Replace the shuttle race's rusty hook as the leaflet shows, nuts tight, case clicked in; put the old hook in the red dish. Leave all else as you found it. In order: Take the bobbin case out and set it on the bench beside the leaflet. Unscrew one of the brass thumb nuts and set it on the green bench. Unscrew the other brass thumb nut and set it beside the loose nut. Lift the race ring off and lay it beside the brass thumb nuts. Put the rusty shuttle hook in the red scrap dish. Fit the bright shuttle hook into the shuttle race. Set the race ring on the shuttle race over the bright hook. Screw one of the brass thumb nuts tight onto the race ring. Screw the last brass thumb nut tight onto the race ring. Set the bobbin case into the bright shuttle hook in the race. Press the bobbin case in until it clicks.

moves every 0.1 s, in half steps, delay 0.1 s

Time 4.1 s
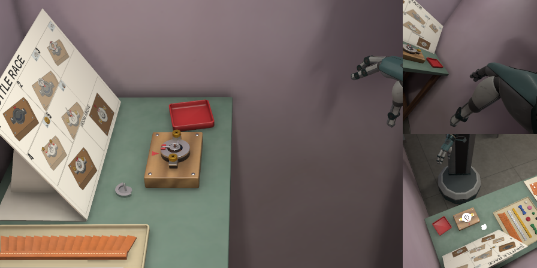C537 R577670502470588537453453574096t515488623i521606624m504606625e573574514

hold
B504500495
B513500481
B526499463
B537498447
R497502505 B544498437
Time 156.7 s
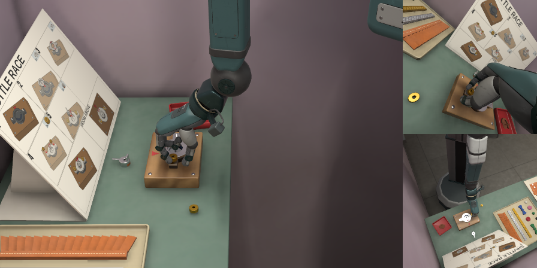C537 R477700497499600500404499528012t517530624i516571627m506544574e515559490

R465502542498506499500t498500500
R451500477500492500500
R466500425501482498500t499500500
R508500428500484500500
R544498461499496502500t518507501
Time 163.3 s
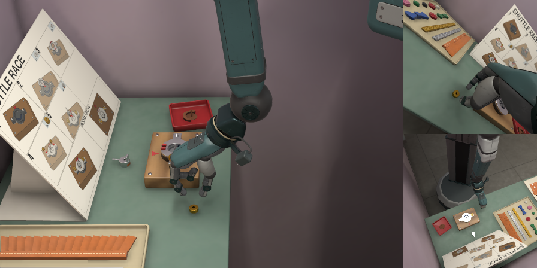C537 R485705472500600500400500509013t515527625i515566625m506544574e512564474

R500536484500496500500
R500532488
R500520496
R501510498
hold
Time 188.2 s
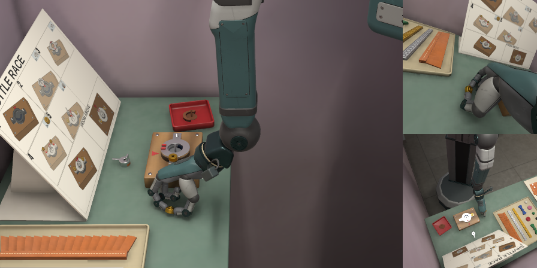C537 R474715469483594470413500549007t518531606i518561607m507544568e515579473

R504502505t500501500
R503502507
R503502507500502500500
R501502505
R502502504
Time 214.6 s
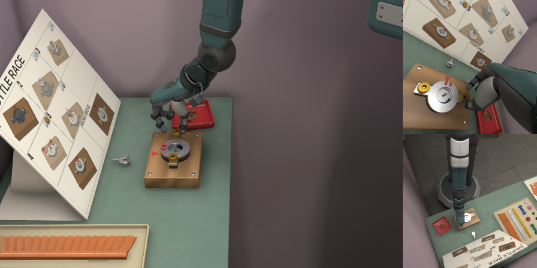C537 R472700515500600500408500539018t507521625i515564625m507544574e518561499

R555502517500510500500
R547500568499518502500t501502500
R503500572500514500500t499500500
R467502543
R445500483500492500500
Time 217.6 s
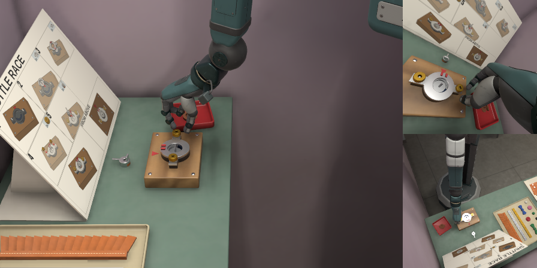C537 R475700523500600500411500545010t516530624i515564626m507544574e520562503

R497498428500486500500
R535498458501496503500t516509500
R555502517499510502500t508506500
R548500567499518502500t502502500
R517500564500514500500t499500500
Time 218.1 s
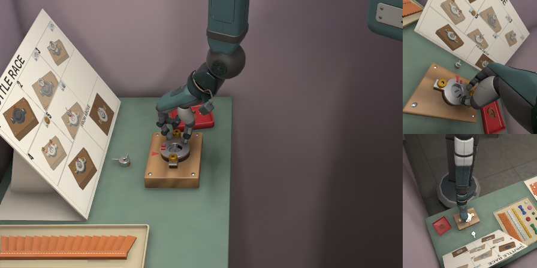C537 R478699516499600500409499542013t517530624i516570627m507544574e520560503

R493502535i500492498
R483500513i500498499
Rt499500500
R499500502i500501500
hold
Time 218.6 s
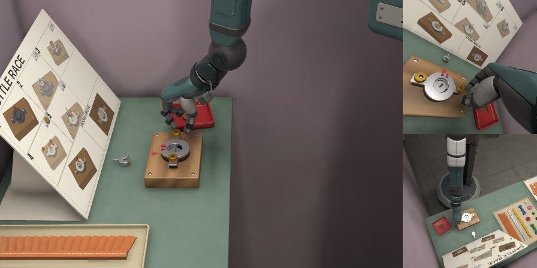C537 R478700523500600500411500546010t516529624i515564625m507544574e521561505

R499498502
R488500509
R473500510500500500500
R462500470500492500500
R464498429500484500500
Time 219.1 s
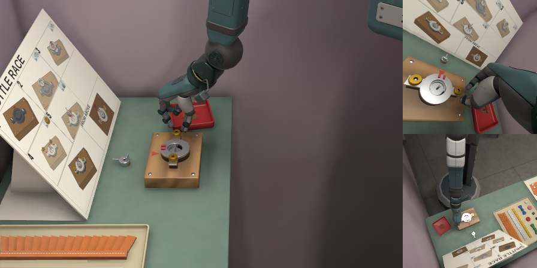C537 R474700524500600500411500545010t515529624i516564625m507544574e520562503

R498498426500486500500
R532498454t514507500
R553502516500508500500t510507499
R547500568500518500500t502502500
R505500573500516500500
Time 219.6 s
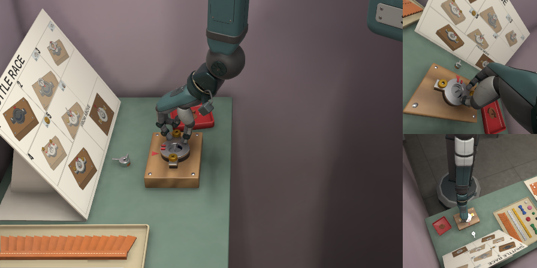C537 R478699516499600500409499541012t517530624i516570626m507544574e520560503

R467502543498506499500t498499500i499493499
R446500481500492500500
R454500433500482500500
R497498428500486500500
R535496458t516509501
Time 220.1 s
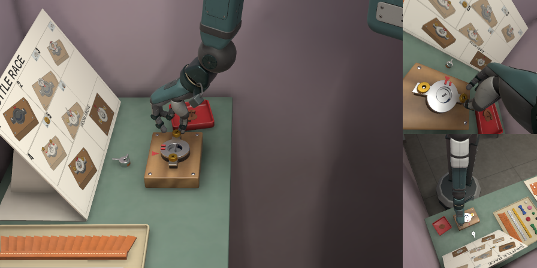C537 R472700515501600500408501539018t505521624i515564625m507544574e518561499

R553500516500508500500t512508500
R546502567500518500500t503502500
R505502573500516500500t499500500
R469502544500506500500i500493499
R445498483500492500500
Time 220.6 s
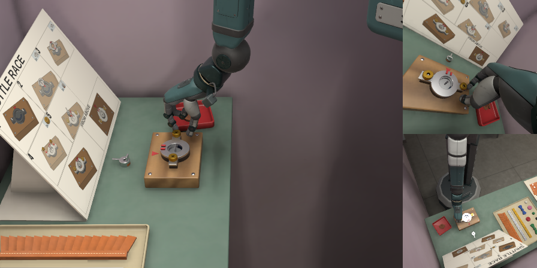C537 R478700523500600500411500546010t516530624i515565625m507544574e521561505

R454498433500482500500
R497498428500486500500
R534498455t517509500i500501500
R555502517500510500500t511508499
R547502568500518500500t503502500
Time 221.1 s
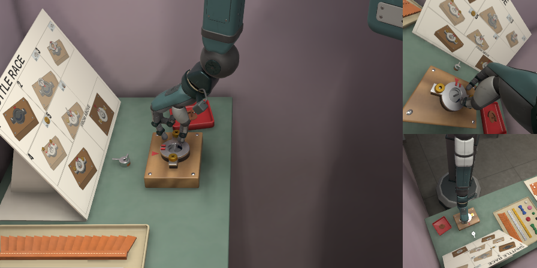C537 R476700512500600500408500539011t516529624i515565626m507544574e519560500

R505502573500514500500t499500500
R466500545i500492498
R445498483500492500500t498499500i500497499
R454500433500482500500i500499500
R497500428500486500500
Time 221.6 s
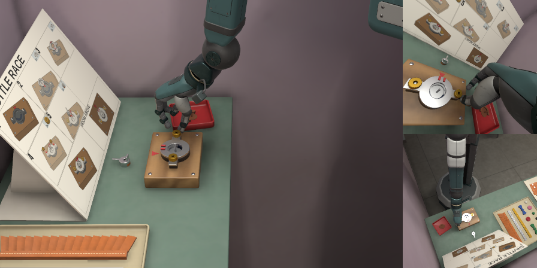C537 R472700520500600500409500542012t503527623i515564625m507544574e519562501

R537498455t519507501
R553498516500510500500t516508500
R546500567500518500500t509505500
R505502573500514500500t501501500
R469502547t496499500i499493498
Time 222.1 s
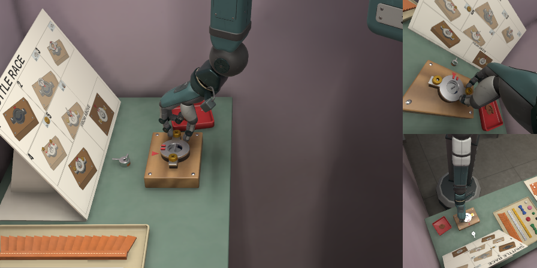C537 R479700520500600500410500544010t520531624i515568626m507544574e521561505

R448500485500492500500
R454500433500484500500
R497498428500486500500i500500501
R538498453
R553498513501510503500t517507500
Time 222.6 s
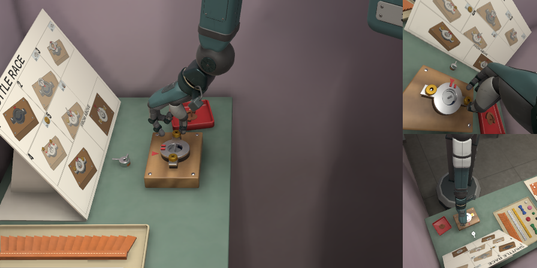C537 R473700514500600500407500538013t508526624i515564625m507544574e518560499

R547502566499518502500t505502500
R504502575498516499500t501501500i500499499
R469502547498506499500t498500500
R447498484500492500500
R454500433503482499500
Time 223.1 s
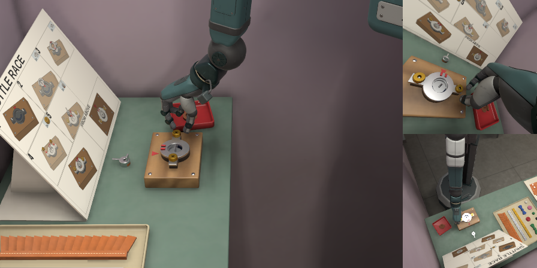C537 R475700523500600499411500545009t516530624i515564625m507544574e520562503

R497498428500486500500
R538498453t518504502
R552498515500510500500t515507500
R548502567500518500500t505502500
R518502567500514500500t501501500
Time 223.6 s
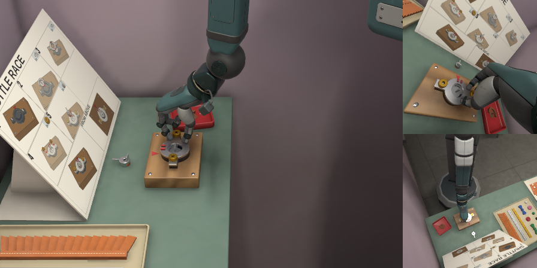C537 R478700515500600500409500541010t516530624i518566626m507544574e520560502

R500502547t498504499i498490498m500500499
R487498518t499508498i501490498m500500497
Rt499499500i499500500m499500500
R498502499i499503501
Ri499505501m500500502
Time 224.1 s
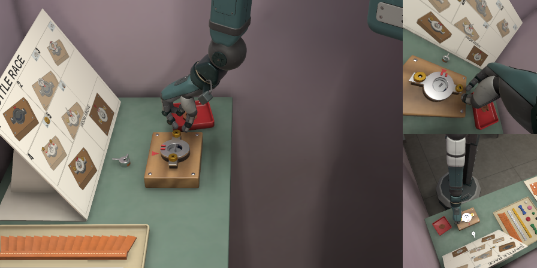C537 R478700523500600500411500546004t516533623i516561625m506544573e521561505

R502498501
R500490500
R498482499t500501500i500499500
R497470498502498504500t501505499i501495499m500500499
R490462497506496506500t500502500i500498500m499500500
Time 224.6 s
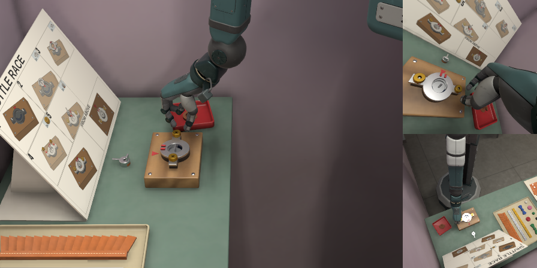C537 R478698523500600500411500546009t515530624i515564625m507544574e521558505

R482472491508492510500t500503499i500498499
R472486488513488513500t500497501i500502501m500500501
R467498485516486517500t500502500i500498500m501500500
R464500483516486519500t500505499i501494499m500500497
R459500480517484518500t500499500i499500500m499500500
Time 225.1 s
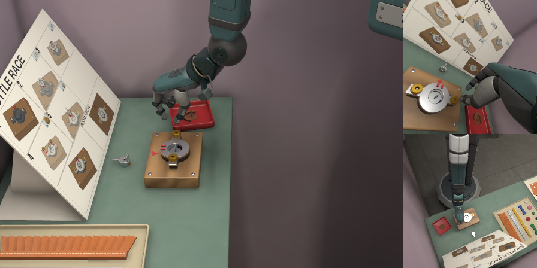C537 R471693521488599510408485536005t515532624i516561625m507544574e519559501

R452500478518482513500t500498501i500502501m500500501
R445500479516480505500i499504501m500500502
R442502476512480496500
R441500478510480487500
R447502480507482485500
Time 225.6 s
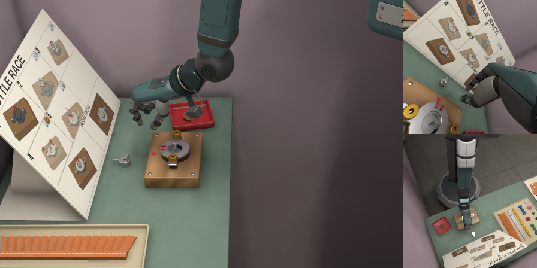C537 R457693516481596520404477518006t515531625i515562626m506544574e517563495

R460516485504486486500
R472530488503490490500
R485534493
R495528497
R498518499500500500500
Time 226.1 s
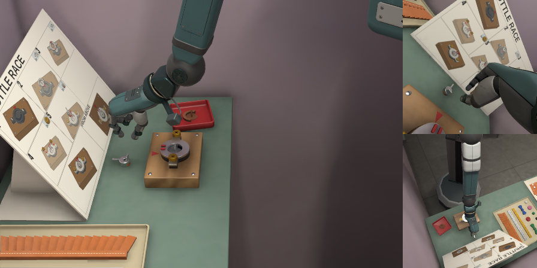C537 R449699513488597522401486508006t515532625i515562625m506544574e517570492

R498508499
R500504500
hold
hold
hold
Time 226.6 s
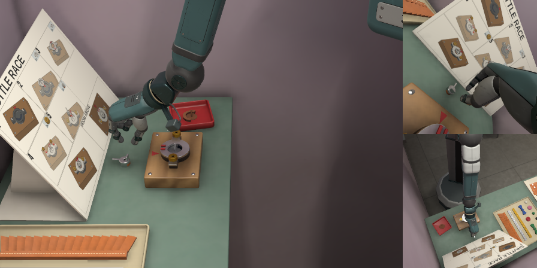C537 R449700513488597522401486508006t515532625i515562625m506544574e517572492

R498506492500498500500
R498514485
R497526477500496500500
R497532477500496500500
R498530485
R499520495
